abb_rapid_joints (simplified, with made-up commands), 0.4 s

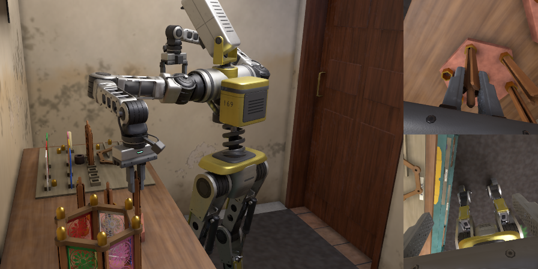R joints 113 13 -80 99 114 -101 89, 341 9 331, 0 0 -100, 0 -100 0, 110. L joints 120 77 64 91 83 87 7, -191 586 171, 0 -1 -100, 5 100 -1, 18. Torso joints 468. Base. Camera -1016 1147 633, 68 -67 -30, -69 -72 3
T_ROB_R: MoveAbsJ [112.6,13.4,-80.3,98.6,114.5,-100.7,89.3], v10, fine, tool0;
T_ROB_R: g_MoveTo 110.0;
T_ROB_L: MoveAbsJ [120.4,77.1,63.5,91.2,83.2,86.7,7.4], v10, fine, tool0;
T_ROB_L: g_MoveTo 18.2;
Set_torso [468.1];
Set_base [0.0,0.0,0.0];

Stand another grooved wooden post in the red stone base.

T_ROB_R: MoveAbsJ [112.7,13.3,-80.3,98.5,114.5,-100.7,89.4], v10, fine, tool0;
T_ROB_L: MoveAbsJ [121.2,77.3,65.2,91.1,83.1,84.6,7.6], v30, fine, tool0;
T_ROB_L: g_MoveTo 0.2;
